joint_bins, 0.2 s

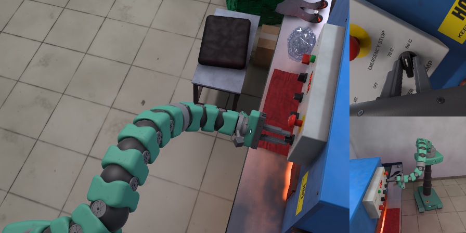R joints 67 24 -30 15 -80 26 8, 499 -607 1076, -16 -99 0, -63 10 -77, 19. Torso joints 438. Camera -18 -404 2119, 46 13 -88, 17 -98 -5

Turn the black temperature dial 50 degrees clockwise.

128 128 128 128 128 128 128 90 128
